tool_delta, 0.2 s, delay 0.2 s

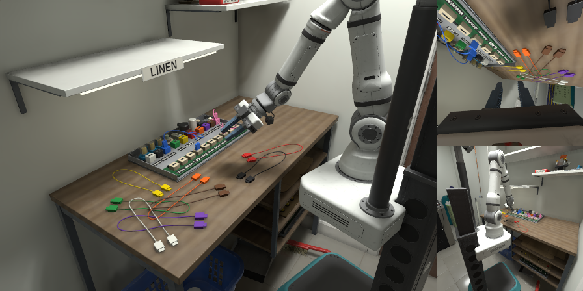R 11 484 998, -79 60 -11, 38 35 -86, 31. Base. Camera 651, -2 47 88, 100 4 0

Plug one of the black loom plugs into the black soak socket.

R535546484464508488500 B500500500
